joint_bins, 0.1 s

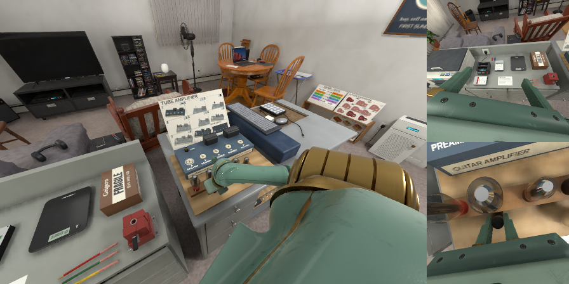R joints -7 50 -14 129 55 -99 87, 354 -341 31, 32 -11 -94, -33 -94 0, 23. L joints 14 83 57 120 -119 115 -42, 373 426 559, 82 -18 -55, -40 -86 -32, 110. Torso joints 320. Base. Head -50 40. Camera 128 -65 605, 49 -59 -64, -77 -64 0

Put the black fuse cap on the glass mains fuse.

133 129 128 133 136 118 133 46 128 128 128 128 128 128 128 255 128 128 128 128 128 128
